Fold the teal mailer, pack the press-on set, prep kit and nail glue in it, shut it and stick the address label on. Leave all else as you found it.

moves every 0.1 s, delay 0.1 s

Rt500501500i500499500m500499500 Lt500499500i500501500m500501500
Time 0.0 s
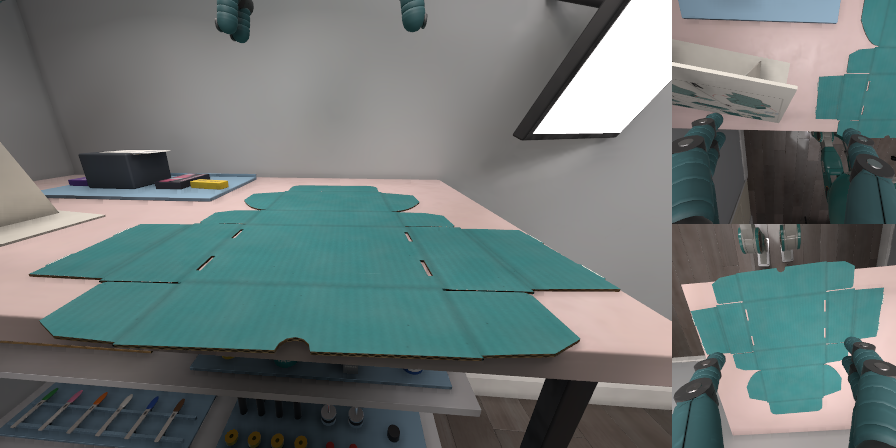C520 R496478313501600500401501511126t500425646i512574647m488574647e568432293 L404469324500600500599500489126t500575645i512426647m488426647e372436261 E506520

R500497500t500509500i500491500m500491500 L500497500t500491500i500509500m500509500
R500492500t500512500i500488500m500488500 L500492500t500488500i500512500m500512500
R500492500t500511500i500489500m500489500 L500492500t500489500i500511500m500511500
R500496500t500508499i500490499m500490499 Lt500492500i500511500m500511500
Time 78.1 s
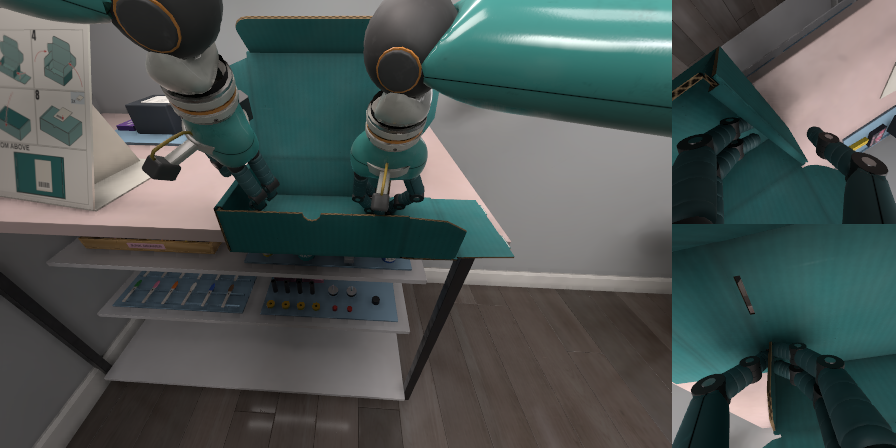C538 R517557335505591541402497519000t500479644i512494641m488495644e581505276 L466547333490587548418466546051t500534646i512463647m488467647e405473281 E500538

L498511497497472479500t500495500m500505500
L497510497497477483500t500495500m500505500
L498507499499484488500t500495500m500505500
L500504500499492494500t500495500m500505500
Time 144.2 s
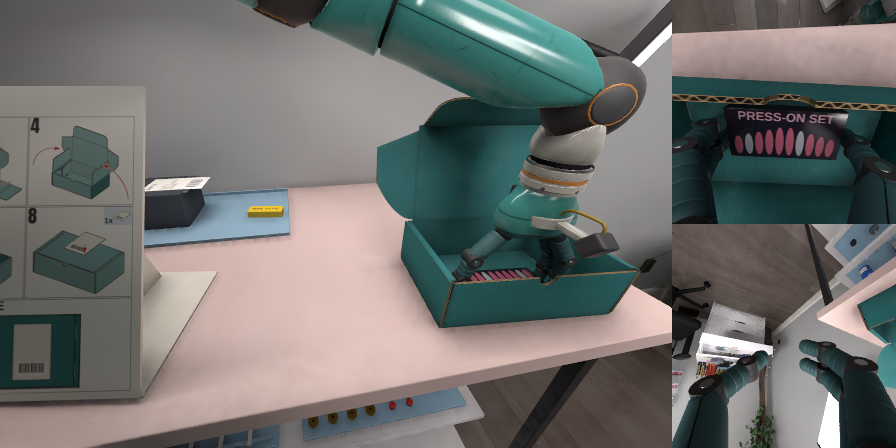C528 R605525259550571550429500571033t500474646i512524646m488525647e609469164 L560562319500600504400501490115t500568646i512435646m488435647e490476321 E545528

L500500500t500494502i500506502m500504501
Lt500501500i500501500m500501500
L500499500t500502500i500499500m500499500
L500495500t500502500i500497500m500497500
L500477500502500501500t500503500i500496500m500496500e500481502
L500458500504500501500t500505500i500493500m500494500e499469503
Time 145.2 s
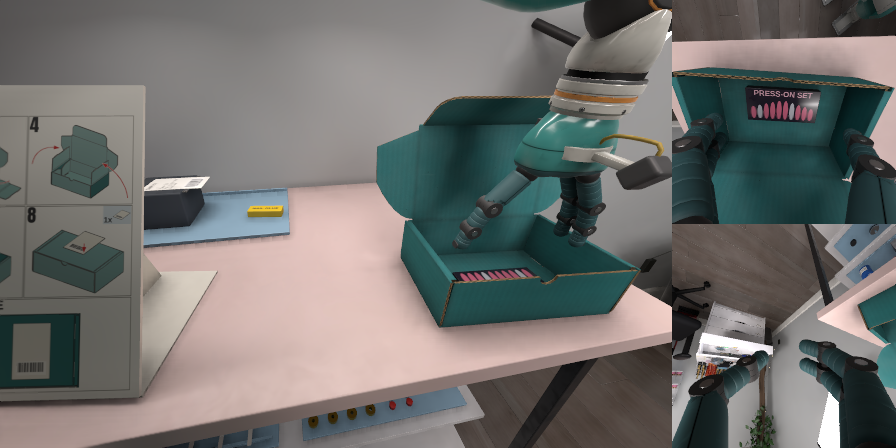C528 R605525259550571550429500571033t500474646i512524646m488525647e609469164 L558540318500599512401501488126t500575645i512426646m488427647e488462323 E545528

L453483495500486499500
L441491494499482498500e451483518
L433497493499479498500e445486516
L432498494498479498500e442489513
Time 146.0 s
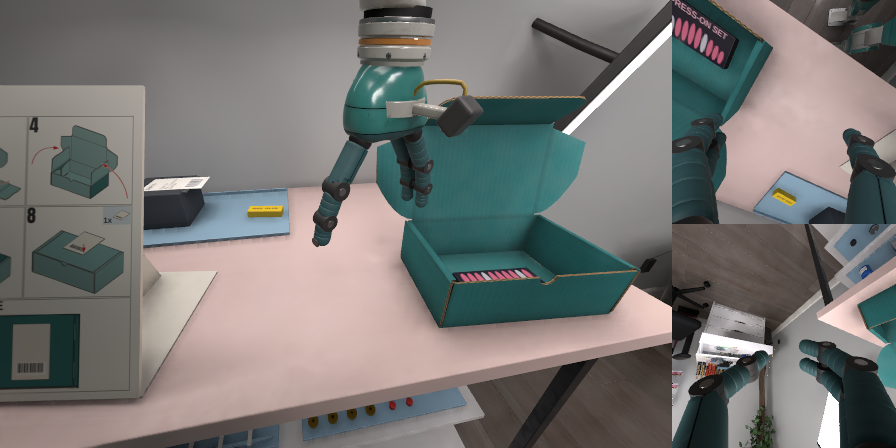C528 R605525259550571550429500571033t500474646i512524646m488525647e609469164 L509532318499600509423505437126t500575645i512426646m488427647e445449333 E545528

L451498536497475499500
L454498544497474499500
L456498550497474499500
L456497552498475499500
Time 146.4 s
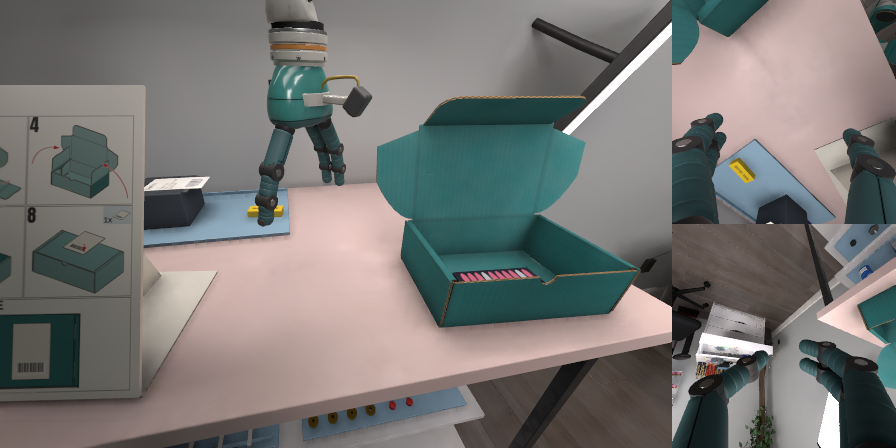C528 R605525259550571550429500571033t500474646i512524646m488525647e609469164 L488532334498600504452503412126t500575645i512426646m488427647e420448329 E545528

L454498550498477499500
L452498547499479499500
L449498544499482499500
L446498540499485500500
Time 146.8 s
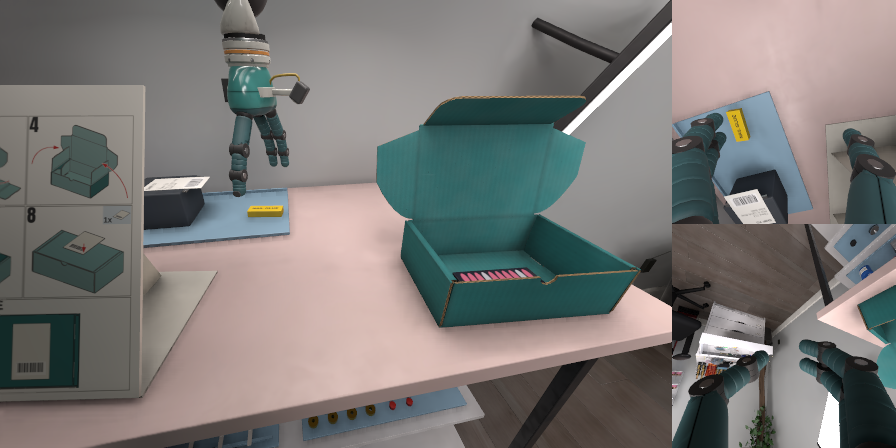C528 R605525259550571550429500571033t500474646i512524646m488525647e609469164 L468530356500600501484501401126t500575645i512426646m488427647e406448323 E545528

L443499536500487500500
L442499532501489500500
L441501526500491500500
L442502521500492500500
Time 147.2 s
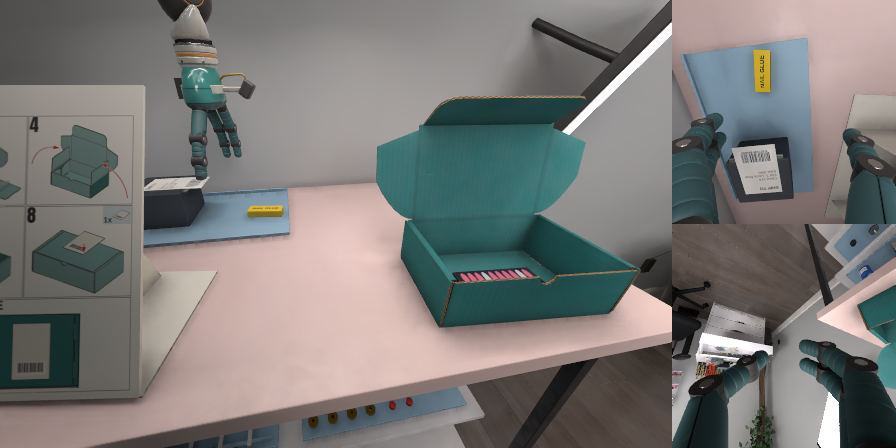C528 R605525259550571550429500571033t500474646i512524646m488525647e609469164 L444530371500600500503500400126t500575645i512426646m488427647e398448318 E545528

L443504515500494501500
L444505510500496501500
L445507505500497500500
L445508501
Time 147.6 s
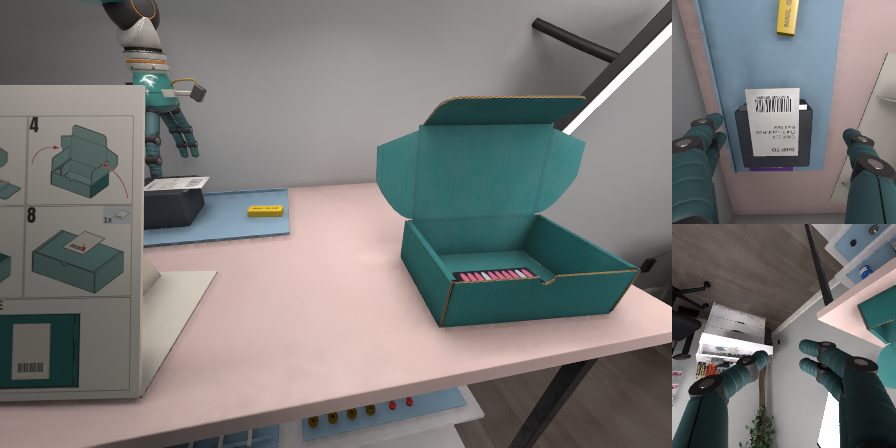C528 R605525259550571550429500571033t500474646i512524646m488525647e609469164 L419532377500600499511499401126t500575645i512426646m488427647e393447313 E545528

L446509499501498500500
L446509499
L446508499500499501500
L449507499500499501500
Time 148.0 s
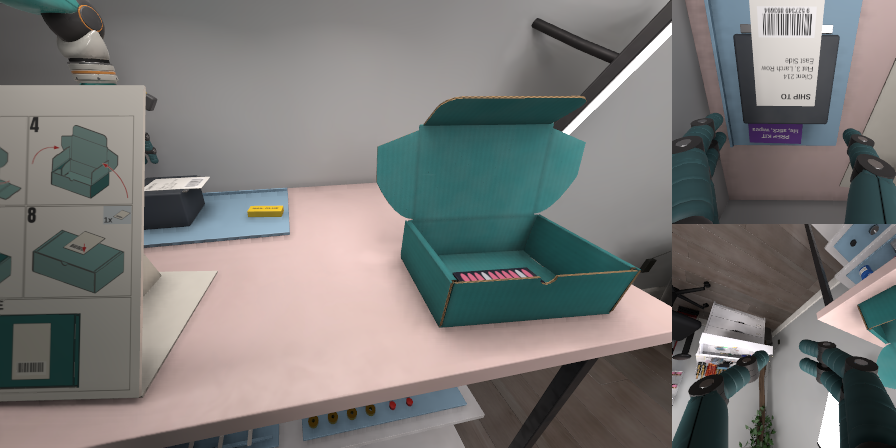C528 R605525259550571550429500571033t500474646i512524646m488525647e609469164 L395536377501600500514500401126t500575645i512426646m488427647e389446309 E545528

L468505500
hold
L500500500
hold
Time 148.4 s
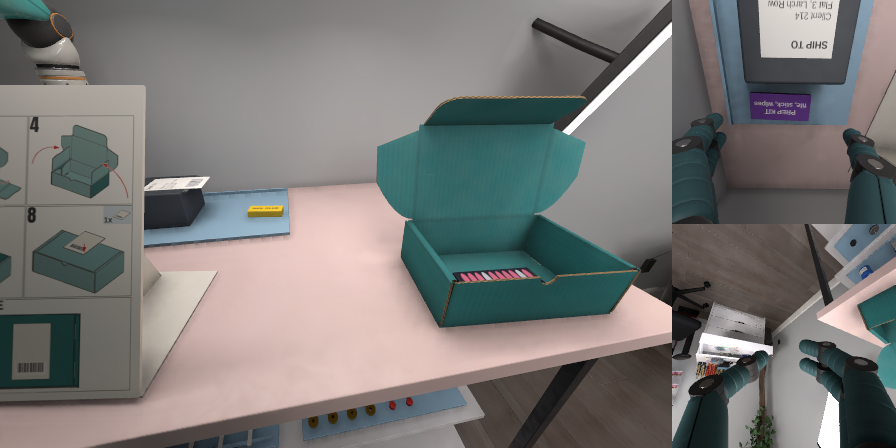C528 R605525259550571550429500571033t500474646i512524646m488525647e609469164 L384538377500600500514500401126t500575645i512426646m488427647e389447310 E545528

hold
hold
L500517502
L500534504
L500541505
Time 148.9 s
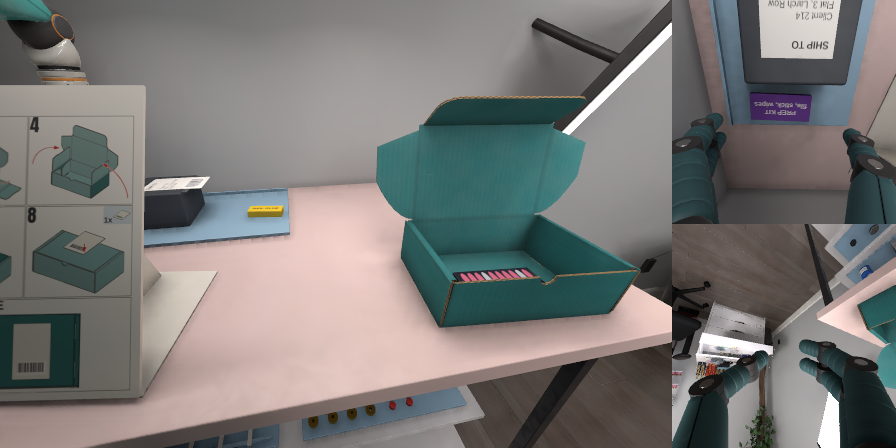C528 R605525259550571550429500571033t500474646i512524646m488525647e609469164 L384540377500600500515500401126t500575645i512426646m488427647e390448311 E545528

L500537504
L500531502
L500524501
L500514500
